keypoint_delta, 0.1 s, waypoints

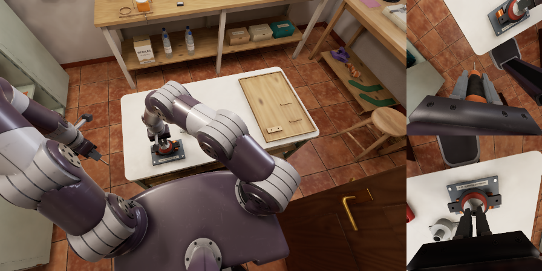R -198 835 391, 1 100 0, -97 1 -24, 14. L -419 660 256, -1 100 0, 89 1 -46, 30. Base. Head -13 63. Camera 970, 0 89 46, 100 0 0

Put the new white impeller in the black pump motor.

R501510500486500497513499504 L500500500474499517527500489 B501499500 E499498
